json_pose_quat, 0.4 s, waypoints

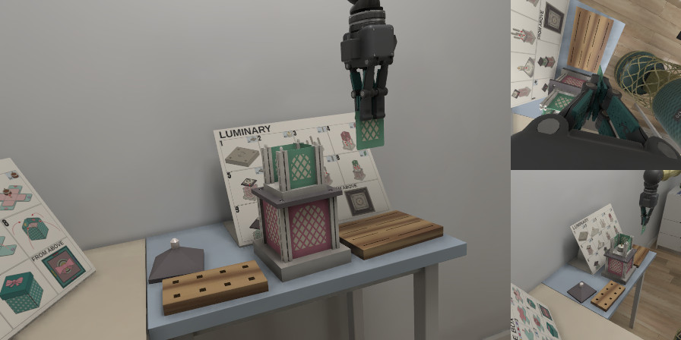R 586 -77 289, 0 1 -100, -100 -1 0, 1. Camera 30 365 335, 92 -33 -20, -36 -93 -10
{"arm": {"position": [0.586, -0.077, 0.289], "rotation": [0.003, -0.711, 0.703, 0.003], "gripper": 0.001}}

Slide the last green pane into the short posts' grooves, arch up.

{"arm": {"position": [0.594, -0.052, 0.325], "rotation": [-0.001, -0.645, 0.764, 0.001], "gripper": 0.000}}
